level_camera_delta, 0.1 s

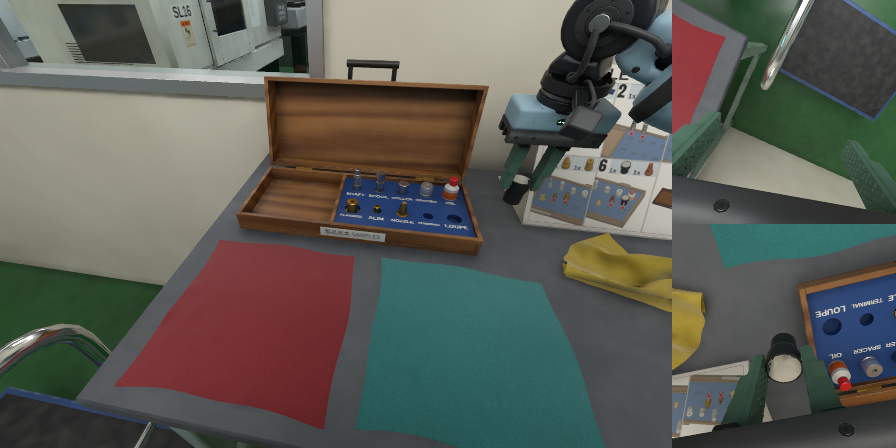R 286 229 378, 3 99 11, -99 1 17, 30. L -406 123 185, 0 100 0, -100 0 -9, 110. Base. Head -5 40. Camera 372, 0 64 77, 100 0 0

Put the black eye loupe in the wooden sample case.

R461505526500494500496 L500500500500500500500 B500500500 E501500
